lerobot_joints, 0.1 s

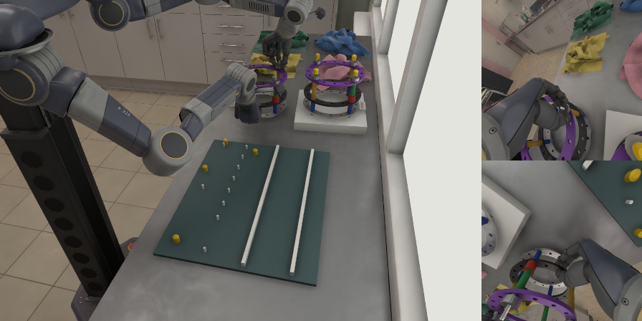R joints -4 54 -63 67 61 -64 154, 495 211 52, 12 94 -31, -4 -31 -95, 0, tips 15 39 123, 23 54 125, 6 52 126, -10 43 56, -22 42 51. L joints 27 93 -102 48 77 -112 139, 567 348 138, 0 0 -100, 53 -85 0, 21, tips 15 -28 124, 25 -62 126, 6 -64 125, -10 -40 66, -22 -39 60. Torso joints 650. Base. Camera 548 -823 641, -9 78 -62, 100 8 -4
{"right_j1.pos": -4.0, "right_j2.pos": 53.8, "right_j3.pos": -62.9, "right_j4.pos": 66.7, "right_j5.pos": 60.9, "right_j6.pos": -63.8, "right_j7.pos": 153.5, "right_grip.pos": 0, "right_thumb_x.pos": 14.6, "right_thumb_y.pos": 39.2, "right_thumb_z.pos": 123.1, "right_index_x.pos": 23.3, "right_index_y.pos": 53.5, "right_index_z.pos": 124.9, "right_middle_x.pos": 5.9, "right_middle_y.pos": 52.5, "right_middle_z.pos": 125.6, "right_ring_x.pos": -10.0, "right_ring_y.pos": 43.5, "right_ring_z.pos": 55.6, "right_little_x.pos": -22.0, "right_little_y.pos": 41.6, "right_little_z.pos": 50.6, "left_j1.pos": 27.2, "left_j2.pos": 93.1, "left_j3.pos": -101.8, "left_j4.pos": 48.5, "left_j5.pos": 76.6, "left_j6.pos": -112.1, "left_j7.pos": 139.1, "left_grip.pos": 21, "left_thumb_x.pos": 14.8, "left_thumb_y.pos": -27.6, "left_thumb_z.pos": 124.4, "left_index_x.pos": 24.5, "left_index_y.pos": -61.9, "left_index_z.pos": 126.0, "left_middle_x.pos": 5.9, "left_middle_y.pos": -64.3, "left_middle_z.pos": 125.1, "left_ring_x.pos": -10.1, "left_ring_y.pos": -40.0, "left_ring_z.pos": 66.0, "left_little_x.pos": -21.7, "left_little_y.pos": -38.9, "left_little_z.pos": 59.5, "t1.pos": 650.3, "forward.pos": 0.0, "left.pos": 0.0, "turn_left.pos": 0.0}

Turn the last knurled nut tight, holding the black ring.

{"right_j1.pos": -4.1, "right_j2.pos": 53.9, "right_j3.pos": -62.9, "right_j4.pos": 66.5, "right_j5.pos": 61.0, "right_j6.pos": -64.0, "right_j7.pos": 153.5, "right_grip.pos": 0, "right_thumb_x.pos": 16.8, "right_thumb_y.pos": 64.4, "right_thumb_z.pos": 111.4, "right_index_x.pos": 21.9, "right_index_y.pos": 44.6, "right_index_z.pos": 122.0, "right_middle_x.pos": 4.0, "right_middle_y.pos": 28.1, "right_middle_z.pos": 107.3, "right_ring_x.pos": -10.3, "right_ring_y.pos": 42.9, "right_ring_z.pos": 55.8, "right_little_x.pos": -21.7, "right_little_y.pos": 41.6, "right_little_z.pos": 50.5, "left_j1.pos": 27.2, "left_j2.pos": 93.1, "left_j3.pos": -101.8, "left_j4.pos": 48.5, "left_j5.pos": 76.6, "left_j6.pos": -112.1, "left_j7.pos": 139.1, "left_grip.pos": 5, "left_thumb_x.pos": 15.7, "left_thumb_y.pos": -34.3, "left_thumb_z.pos": 122.4, "left_index_x.pos": 23.5, "left_index_y.pos": -59.5, "left_index_z.pos": 124.4, "left_middle_x.pos": 6.4, "left_middle_y.pos": -63.8, "left_middle_z.pos": 124.6, "left_ring_x.pos": -10.1, "left_ring_y.pos": -40.0, "left_ring_z.pos": 63.5, "left_little_x.pos": -20.7, "left_little_y.pos": -38.9, "left_little_z.pos": 57.5, "t1.pos": 650.3, "forward.pos": 0.0, "left.pos": 0.0, "turn_left.pos": 0.0}
